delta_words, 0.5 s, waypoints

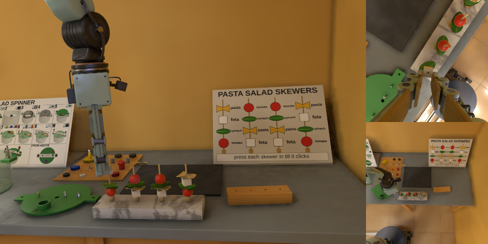R -233 264 765, -1 100 0, 29 0 -96, 20. Base. Camera 404, -1 21 98, 100 6 0

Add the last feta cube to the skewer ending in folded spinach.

R down 30 tipright 1 close 20 B500500500
